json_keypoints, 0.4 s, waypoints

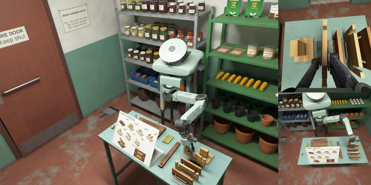R 726 385 914, 9 42 -90, 96 -28 -3, 11. Base. Camera 1753 653 2105, -71 -46 -53, -49 86 -10
{"arm": {"points": [715.1, 335.0, 1022.5, 711.4, 389.7, 914.6, 741.3, 380.8, 913.6]}, "base": [0.0, 0.0, 0.000]}

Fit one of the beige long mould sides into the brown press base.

{"arm": {"points": [704.6, 305.3, 1089.2, 705.5, 347.4, 976.4, 720.5, 334.5, 973.5]}}
